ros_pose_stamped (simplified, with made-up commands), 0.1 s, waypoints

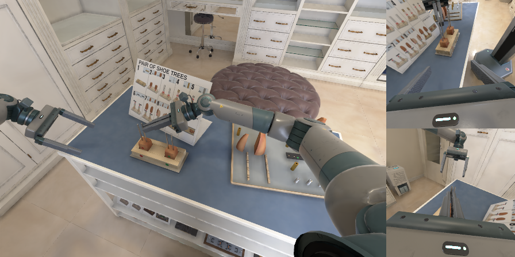R 670 -16 158, 19 92 -35, 98 -20 0, 5. L 721 220 134, -24 -75 -62, -95 30 0, 128. Base. Head -19 46. Camera 134 -26 681, 65 -23 -72, -33 -95 0
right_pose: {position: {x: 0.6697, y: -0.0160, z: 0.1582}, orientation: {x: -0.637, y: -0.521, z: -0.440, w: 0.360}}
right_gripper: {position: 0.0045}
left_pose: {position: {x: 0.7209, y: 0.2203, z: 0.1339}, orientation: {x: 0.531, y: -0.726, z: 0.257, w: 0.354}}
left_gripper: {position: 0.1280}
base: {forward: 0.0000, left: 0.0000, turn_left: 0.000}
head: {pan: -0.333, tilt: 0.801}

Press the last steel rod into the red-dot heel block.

right_pose: {position: {x: 0.6695, y: -0.0167, z: 0.1547}, orientation: {x: -0.638, y: -0.520, z: -0.439, w: 0.360}}
right_gripper: {position: 0.0000}
left_pose: {position: {x: 0.7210, y: 0.2205, z: 0.1338}, orientation: {x: 0.531, y: -0.726, z: 0.257, w: 0.353}}
